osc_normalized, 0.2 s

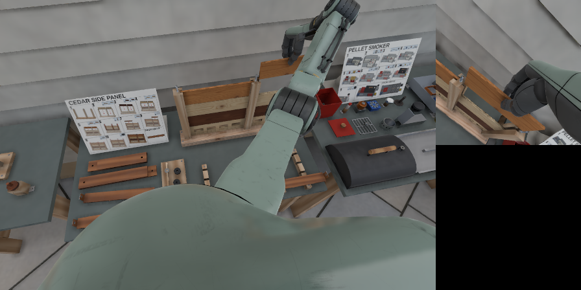R 627 -570 1141, -2 -1 -100, 100 -9 -2, 3, tips 20 44 149, 27 68 150, 5 65 150, -16 63 145. Base. Head -24 60. Camera 91 -27 1688, 46 -20 -87, -40 -92 0

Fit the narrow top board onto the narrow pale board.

[-0.003, 0.006, -0.059, 0.000, 0.000, 0.000, 1.00, 0.000, 0.000, 0.000, 0.000, 0.000, 0.000, 0.000, 0.000, 0.000, 0.000, 0.000, 0.000, 0.000, 0.000, 0.000, 0.000, 0.000]
